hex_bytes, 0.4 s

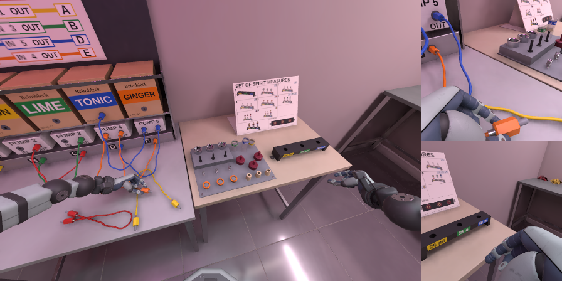R 416 456 276, -36 77 52, 82 0 57, 16, tips 13 19 105, 13 60 105, 6 36 62, -9 34 56. L -283 599 308, 69 69 -24, -17 -16 -97, 5, tips 12 -27 104, 13 -53 106, 6 -37 53, -8 -35 48. Base. Head 0 45. Camera 648, 0 71 71, 100 0 0

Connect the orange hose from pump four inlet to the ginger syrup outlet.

802801803800800800CA98008008008008008008008008008008008008A882F78081B87F6D1FFF8057F18038048107F58008008008007F47F7800800800800800
